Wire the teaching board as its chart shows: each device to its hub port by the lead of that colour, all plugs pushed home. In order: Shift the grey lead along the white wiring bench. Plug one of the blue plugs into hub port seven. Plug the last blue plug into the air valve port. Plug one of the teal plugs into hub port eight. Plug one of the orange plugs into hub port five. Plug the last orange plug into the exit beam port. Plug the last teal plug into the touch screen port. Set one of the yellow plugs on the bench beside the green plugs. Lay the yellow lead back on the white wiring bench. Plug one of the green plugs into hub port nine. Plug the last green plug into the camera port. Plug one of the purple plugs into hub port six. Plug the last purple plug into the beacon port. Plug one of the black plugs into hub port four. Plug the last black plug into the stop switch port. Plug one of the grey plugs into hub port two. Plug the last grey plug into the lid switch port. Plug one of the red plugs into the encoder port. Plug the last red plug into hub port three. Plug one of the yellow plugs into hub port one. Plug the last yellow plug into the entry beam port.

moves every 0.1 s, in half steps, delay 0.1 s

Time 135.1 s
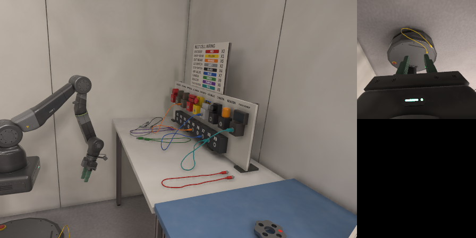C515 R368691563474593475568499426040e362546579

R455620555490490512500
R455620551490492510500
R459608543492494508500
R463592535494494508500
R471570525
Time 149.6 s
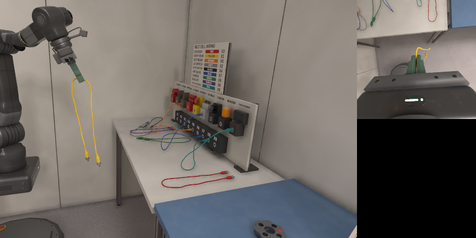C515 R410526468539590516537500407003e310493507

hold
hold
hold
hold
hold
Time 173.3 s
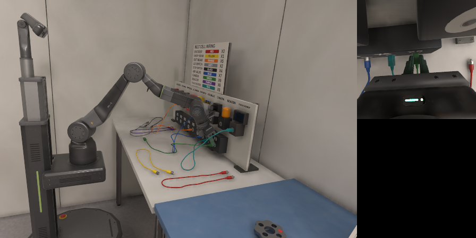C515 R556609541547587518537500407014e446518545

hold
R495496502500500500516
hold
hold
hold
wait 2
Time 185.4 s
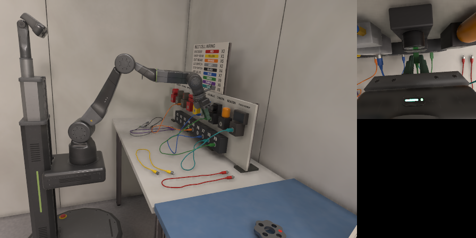C515 R549576557541590516537500407013e434509552

R523498512
R521498511
R510498506
R499498502
R497498501
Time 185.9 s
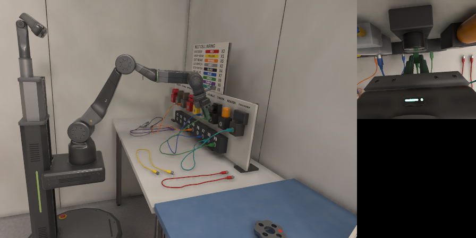C515 R549576557541590516537500407013e433508552

hold
R498496504500500500500
hold
hold
hold
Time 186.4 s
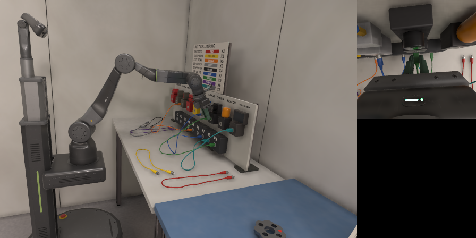C515 R549576557542589516537500407013e432508552

R496496500
hold
hold
R496496500500500500516
hold
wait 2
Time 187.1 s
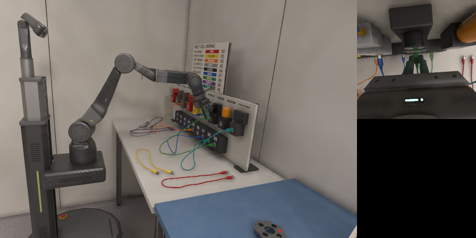C515 R549577557542589517537500407013e432508552

hold
hold
hold
hold
R499500502502498494500
R499500502505498489470
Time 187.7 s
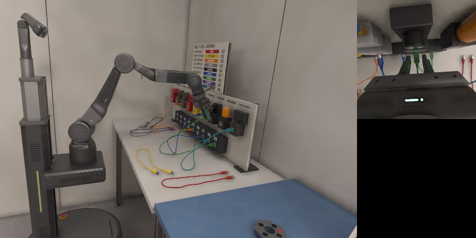C515 R548577557543588517538500407029e432508552

hold
hold
hold
hold
hold
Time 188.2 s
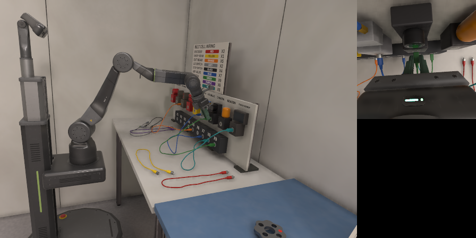C515 R548576557546587519538500407014e430507551

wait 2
R503498503
R508498506
R516500509
R523500512502500496500
R520500510
R518500509
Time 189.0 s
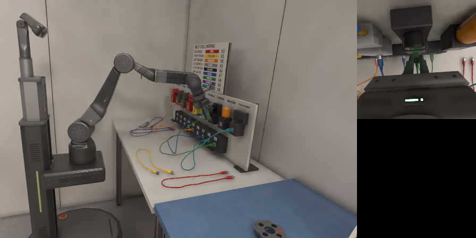C515 R549576557544588518538500407014e433508552

R507500505
R496500500
R494500500
hold
hold
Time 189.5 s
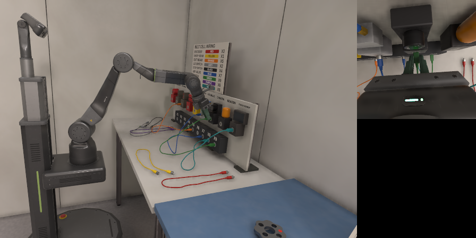C515 R549576557547586519538500407013e430507551

R495498502499500502516
hold
hold
R496498500
hold
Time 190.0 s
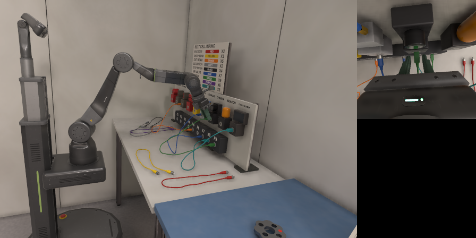C515 R549576557546587518537500407030e430507552

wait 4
R498498499
hold
hold
hold
R477480493
R452462485
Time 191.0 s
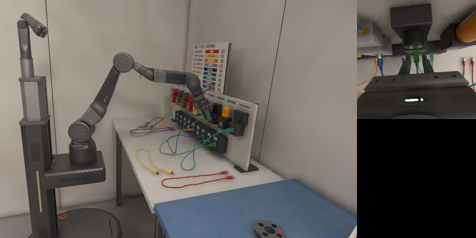C515 R547575556546587518538500407030e429506551

R423454477
R402458475
R385462481498498499500
R376468492496498498500
R373474509496498498500
